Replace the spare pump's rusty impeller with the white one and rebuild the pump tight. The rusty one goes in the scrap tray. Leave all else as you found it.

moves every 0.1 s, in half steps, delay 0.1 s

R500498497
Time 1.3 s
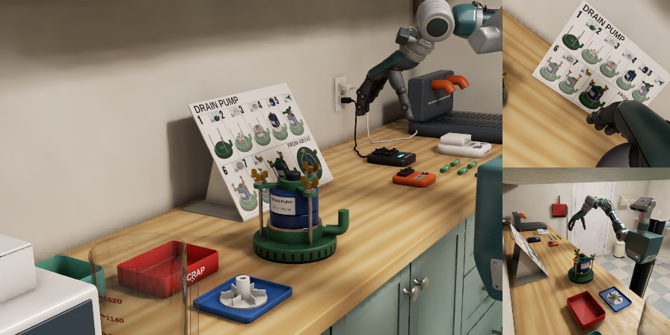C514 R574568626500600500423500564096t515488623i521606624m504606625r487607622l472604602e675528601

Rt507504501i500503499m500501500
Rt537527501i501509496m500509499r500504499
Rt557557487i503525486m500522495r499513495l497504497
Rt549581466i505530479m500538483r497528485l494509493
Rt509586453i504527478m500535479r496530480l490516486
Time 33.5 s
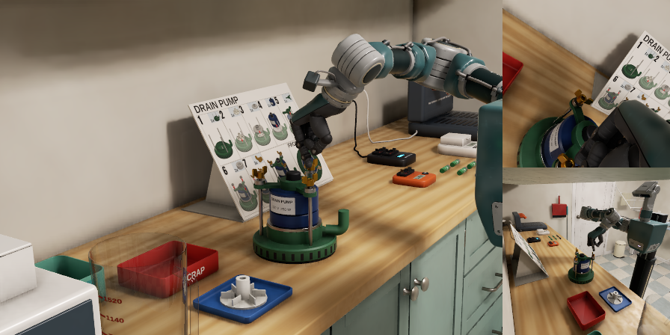C514 R529582577500600500432500573000t521544580i517548624m506544575r490540566l478538560e601542620

Rt498492529i499527505m499503520
Rt495468542i502541503m498523541
Rt495449533i503547498m500554544l501501500
Rt497456514i506530497m501551527
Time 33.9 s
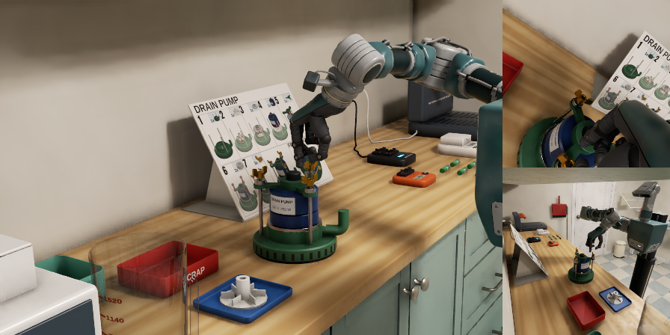C514 R529582577500600500432500573026t518526618i518578629m505556609r490540566l478538560e601542620

Rt499477501i505516497m502534507
Rt499489498i504508498m501517500
hold
hold
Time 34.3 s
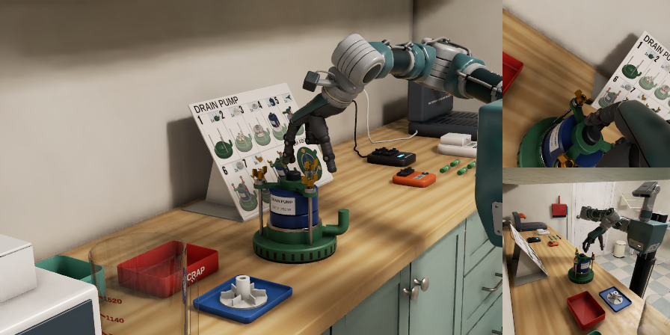C514 R529582577500600500432500573096t515490624i523603625m506604626r490540566l479539560e601542620

R500506497500504500500t500508501i500495501m500492500
R501510498500508500500t500515501i500489500m500488499e497492495
R501514498500508500500t500515501i500490500m500489500e501484496
R501512496500506500500t500511500i500494499m500489500e501484496
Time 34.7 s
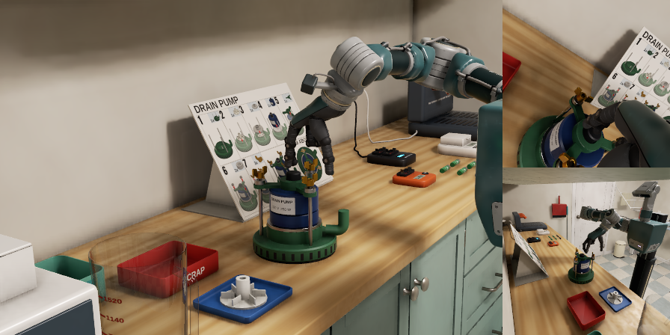C514 R529583577500600500435500576080t515500625i523594627m506596625r490540566l479539560e601541620

R501514496t500512500i500493499m500488500
R500512497t500513500i500490500m500488500
R501512498t500512500i500489500m500488500
R500512497t500510500i500488500m500488500
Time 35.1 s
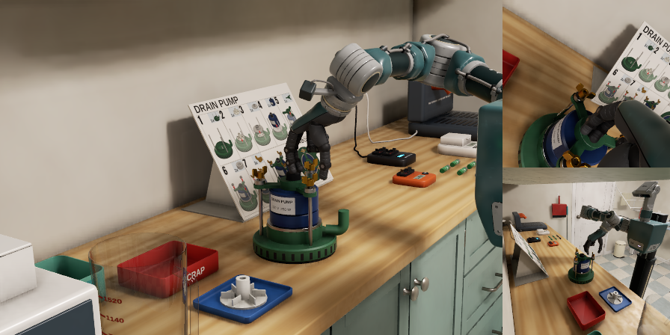C514 R529586577500600500436500577053t515515625i524584626m506582625r490540566l479539560e601540620

R500512497t500509500i500489500m500488500
R500512497t500502500i500495500m500495500
R500512497t500503500i500494500m500495500
R500512497t500504500i500494500m500495500
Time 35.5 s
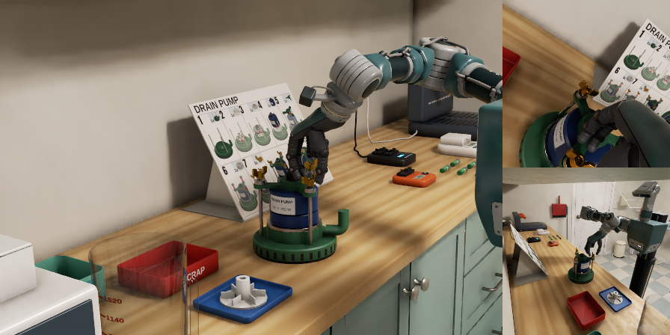C514 R530588577500600500436501577033t515523625i524573626m506570625r490540566l479539560e601541620

R501508496i500494500m500495500
Rt500505500i500494500m500495500
Rt500505500i500494500m500495500
Rt500505500i500494500m500495500
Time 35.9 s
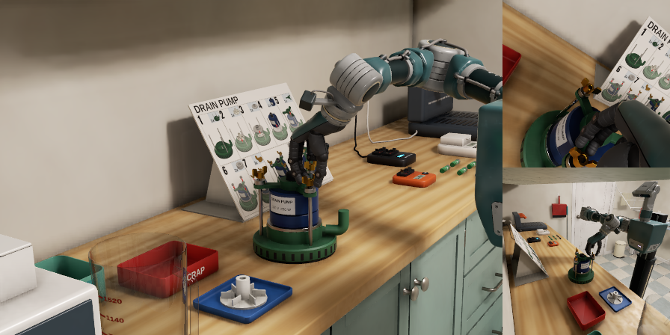C514 R530590577500600500436501577021t515528625i524565626m506564626r490540566l479539560e601542620

Rt500505500i500494500m500494500
Rt500505500i500494500m500494500
Rt500505500i500493500m500497500
Rt500502499i500498499m500498499
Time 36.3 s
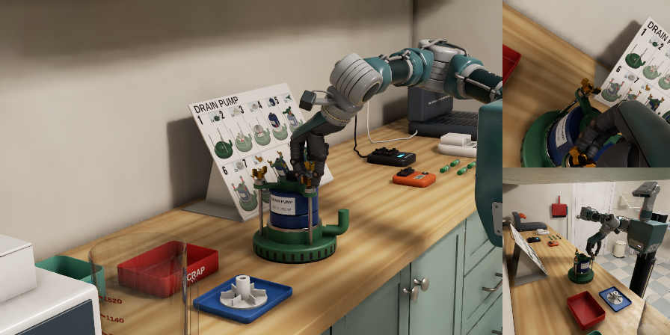C514 R530590577500600500436500577010t515533625i524558626m506558626r490540566l479539560e601542620

Rt500507498i499497498m500496498r500500499l500500498
Rt500508497i499497498r500500497l501500497
R500500497500492500500t500506498
R500500497500454500500r500500497l501500497
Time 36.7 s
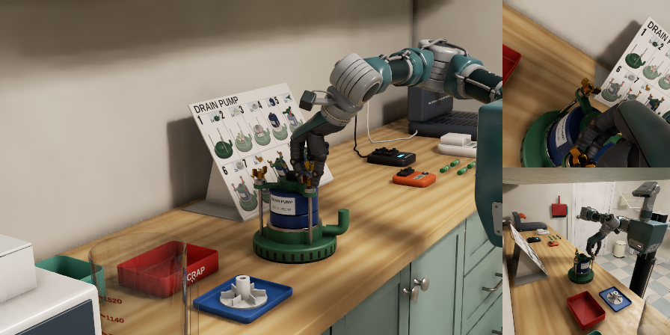C514 R530590577500600500436501577008t515534624i524558626m506558626r490540564l479539558e601542620

R501498498500420500500r500500497e569522536
R503486497502434501500r500500497l500500498
R503472503t501507498m500496498l500501498
R510466522500498500500t501507498i499495499r500501498
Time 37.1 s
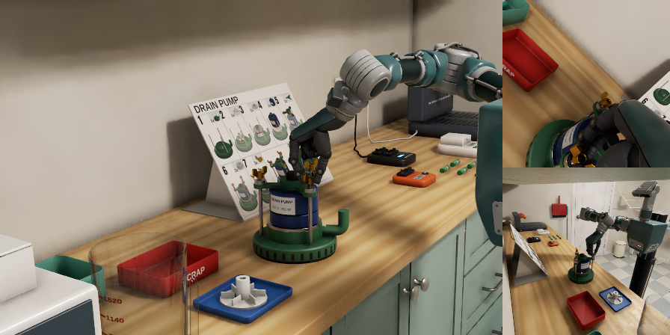C514 R530588577500600501411500545008t515534624i524558626m506557626r490540561l479539555e610545625

R524466549499506502500t501508498r500501498l500501498
R537476577499508502500r500501498
R544490590500508500500l500501498e590510521
R544502596500508500500r499501498
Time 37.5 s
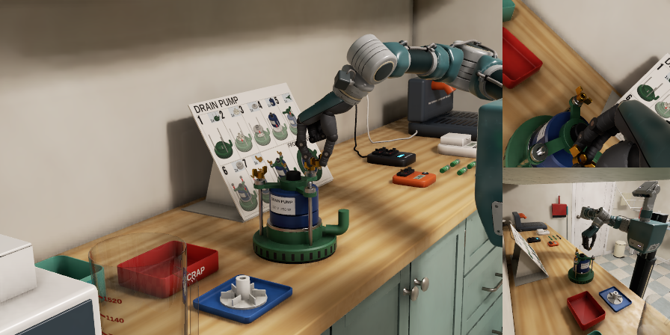C514 R535583589500600500412500548008t515534624i524557626m507557625r490541558l479541553e620544628

R544510593500508500500
R541522590500508500500
R539534586501510498500
R536552578501510498500
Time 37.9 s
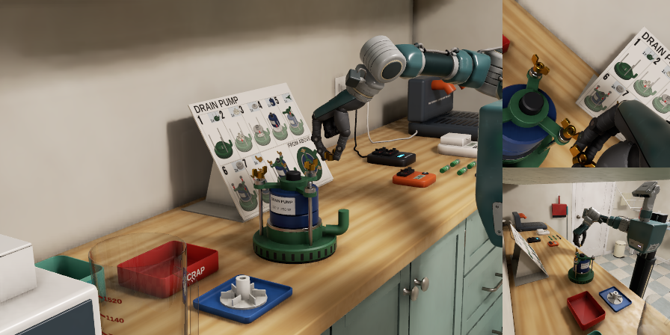C514 R544586609500600500415500553008t515534624i524557626m507557625r490542557l478541552e638549631

R530570563500510500500e558534500
R520588541502508501500e538534498
R510598519502508501500e521534500
R503606505502508501500e503536500
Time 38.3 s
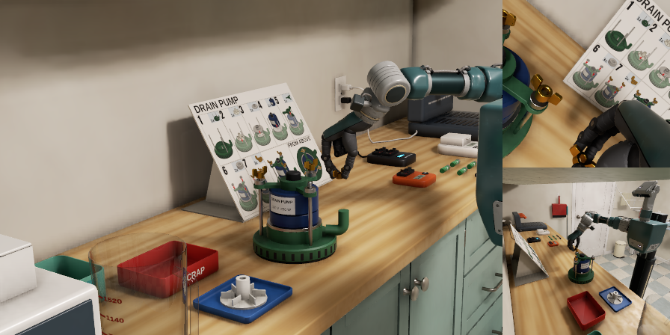C514 R550601621500600500419500558008t515534624i524557626m507557625r490542557l478541552e649556631

R500604500500508500500
R500592497500508500500
R500576497
R500552497502504501500
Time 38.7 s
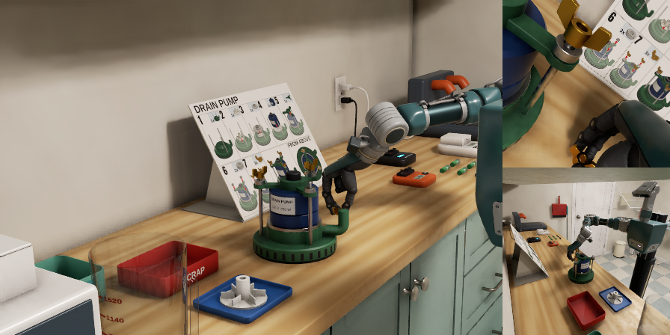C514 R550622621500600500422501563008t515534624i524557626m507557625r490542557l478541552e648563631

R501530498
R500512497
hold
hold
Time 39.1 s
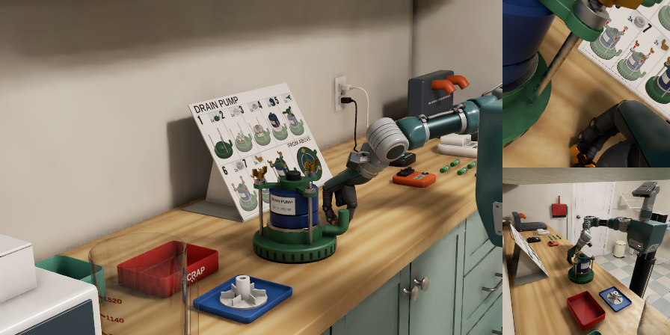C514 R550628621500600500423500564008t515534624i524557626m507557625r490542557l478541552e648567631

hold
Rt500504499i499497499m500498499
R500496497t501500500i500499500m500499500
Rt500499500i500501500m500501500
R501494496t500499500i500502500m500502500
Rt500498500i500503500m500503500
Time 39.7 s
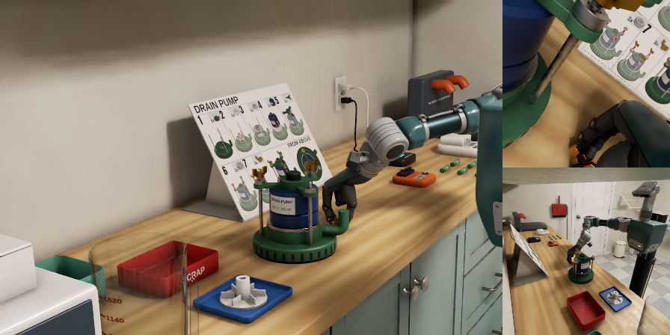C514 R550628621500600500423500564010t516533625i524558626m507558626r490542557l478541552e648567631

R501492498t500497500i500503500m500503500
R501470498t500492500i500509500m500509500r500499502l500499502
R500442497t499494500r501497503l500500503
R497412495500502500500i500506499r500499506l500499504e499464502
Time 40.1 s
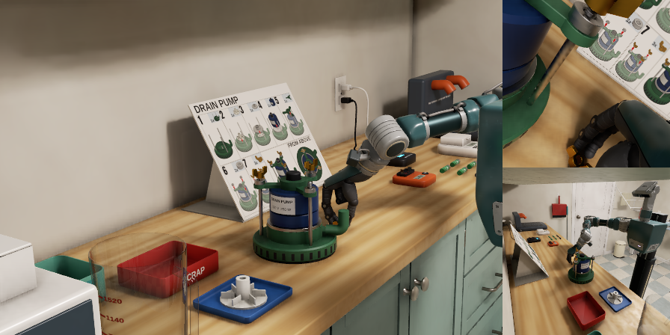C514 R550625621500600500423500564019t516529625i524563626m507563625r490541557l478541552e648566631

R492394491501504498500l500500503e489456501
R485384487501506498500r500500503e477454502
R476386479498506499500r500500502l500500502e463452500
R461392472498506499500r500500502
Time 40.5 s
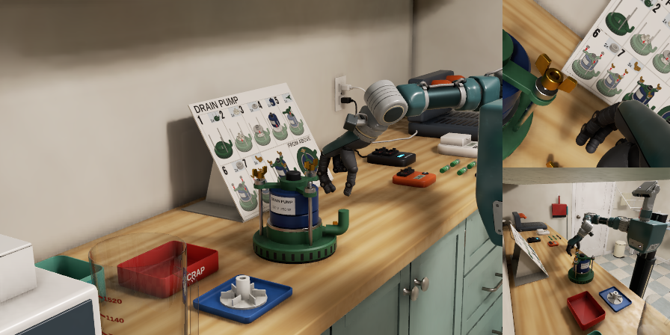C514 R548605620500600501425500566028t515525625i524569625m507568626r490540563l478541556e646558631

R447404463500506500500i500499500r500500502
R430426453
R415446443500506500500l501499501
R406472438501506498500l501499502
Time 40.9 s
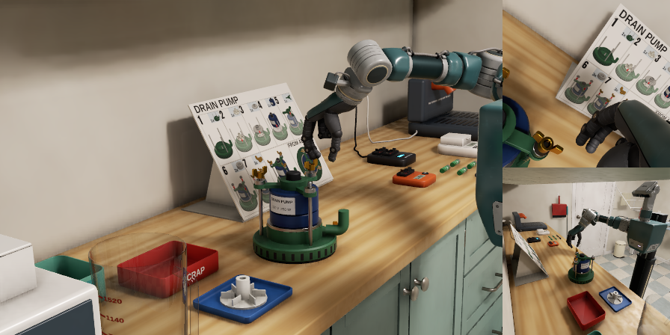C514 R538586614500600500427500569028t515525625i524568625m507568626r490540565l478540558e632549630

R401488437501506498500l501499501e388476468
R401498437502506501500e392482460
R406498438500506503500e399488455
R425504449
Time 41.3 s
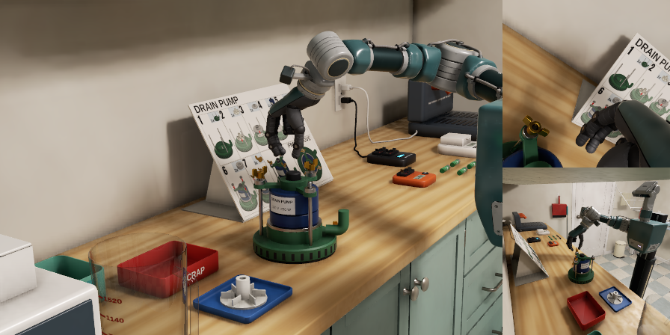C514 R518582602501600500430501572028t515525625i524568625m507568626r490540566l479539559e608543624

R449508464500504500500
R474506481
hold
hold
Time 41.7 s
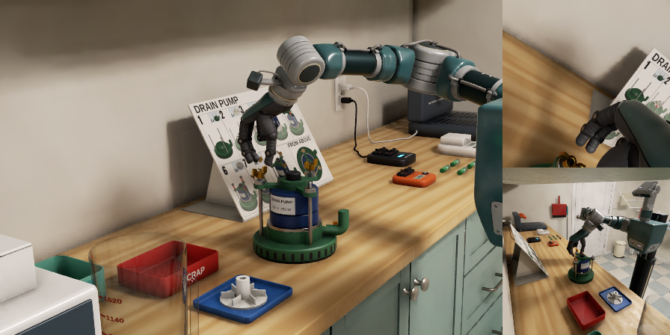C514 R506583594501600500432501574028t515525625i524568625m507568626r490540566l479539559e595543617

hold
R500516497502496501500
R500532497502494501500t500504500i500498500m500497500
R501536498t500506500i500496500m500494500
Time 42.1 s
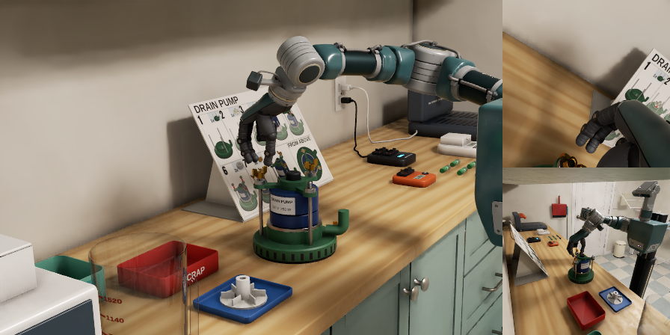C514 R506584594500600500432500573028t515525625i524568625m507568626r490540566l479539559e595544617

R501524498t500506500i500496500
R500512497t500505500i500495500m500494500
R500504497t500505500i500495500m500494500
Rt500505500i500495500m500494500
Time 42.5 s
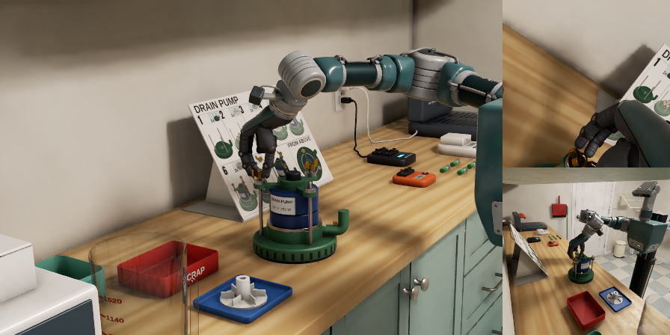C514 R506590594500600500430500572016t515531625i524563625m507562626r490540566l479539559e595547618

Rt500505500i500495500
Rt500500499i499495500m500500499
Ri499495500
Rt500507498i499499499m499496498
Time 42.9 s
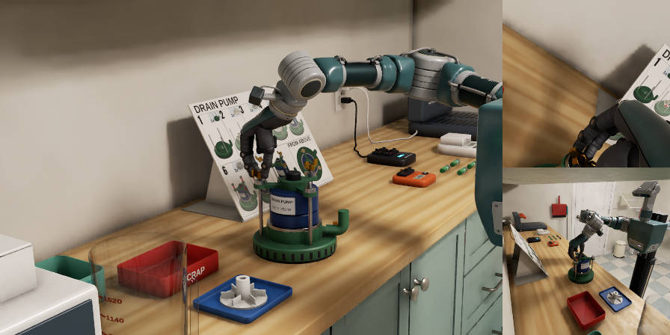C514 R506590594500600500430500572010t515533625i524558626m507559626r490540566l479539559e595547618

Rt501512498i499498499m499494499r500501498l500500498
Rt501510498i500499499r500500497
Rr500500497l500500497
R500500497500492500500i499497499m500495498r500500497
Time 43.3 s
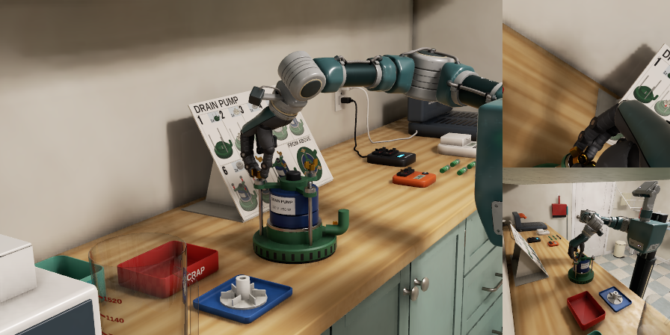C514 R506590594500600500430500572008t515535625i524558626m506558626r490540564l479539558e595547618

R500500497500454500500t500508498l501501498e533510520
R503498497500420500500
R503486497500434503500r500501498l500501498
R506474500t499509498i500496499m500495498
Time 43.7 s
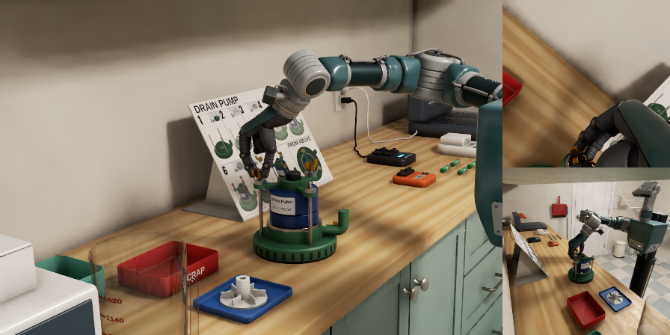C514 R506590594501600500413500549008t516534625i523558626m506558626r490540561l479540555e601549622

R530468508500498500500t499509497i499495498r500501498l500501498
R561470518500506500500t499510497r500501498e558482521
R589478531500508500500t499507498i500497499
R602486537500510500500i500497499
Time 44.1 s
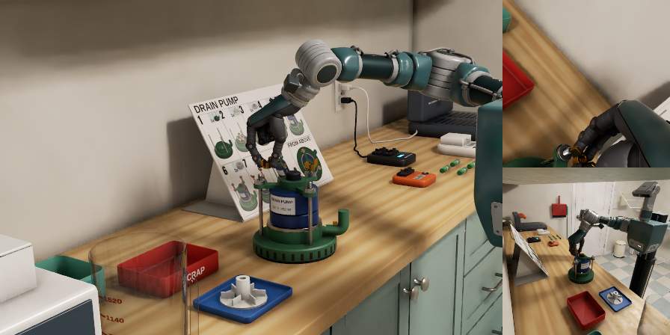C514 R512585596500600500408499540008t515535625i523558625m506558626r490541559l479541553e608547625

R604494539500510500500t499508498
R602498537500510500500t499509497
R604502536498510499500t499510497i499496499r499501499
R604508536500510497500l500500499e613512507
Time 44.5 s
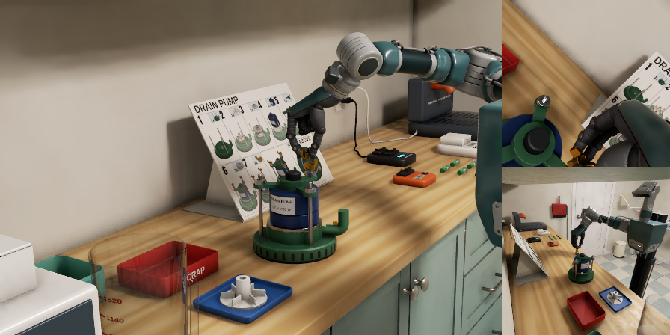C514 R533583605499600501411498546008t515534625i524557625m506558626r490542558l479541553e629548630

R601522536500510497500t500510497m500494497
R596536535501510498500
R586556532500510500500t500509498i499497499
R574574527498510499500t500507498m499495498l500500501
